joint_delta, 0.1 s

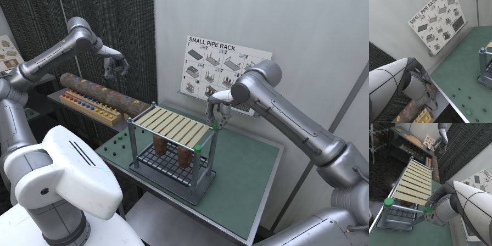R joints 97 63 -53 112 114 -73 7, 547 -71 322, 0 0 -100, 31 95 0, 12, tips 16 35 134, 26 64 135, 7 64 135, -11 47 60. L joints 74 92 -37 104 99 -83 20, 594 438 338, 0 0 -100, -96 28 0, 20, tips 16 -25 122, 17 -76 124, 7 -47 80, -11 -43 71. Torso joints 660. Base. Camera -1 -262 745, 69 40 -60, 52 -85 4

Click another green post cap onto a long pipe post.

R535435469481450518573488t499513496i498493498m500494497r500500500 L499501500501501501500501t500500500i500501500m500500500r500500500
